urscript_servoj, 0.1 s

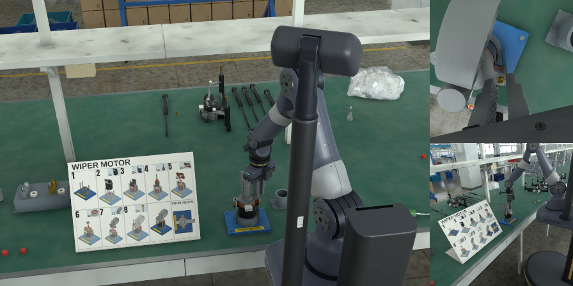R joints -20 38 102 0 40 164, 430 135 133, 0 0 -100, 59 -81 0, 15. Torso joints 571. Base. Camera -940 446 1200, 84 -10 -53, -13 -99 -2
servoj([-0.3512, 0.6589, 1.7819, -0.0038, 0.7020, 2.8608])
rq_move(221)
set_torso([0.571])
set_base([0.000, 0.000, 0.0000])

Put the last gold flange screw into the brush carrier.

servoj([-0.3493, 0.5923, 1.7715, -0.0024, 0.7743, 2.8489])
set_base([0.000, 0.000, 0.0001])
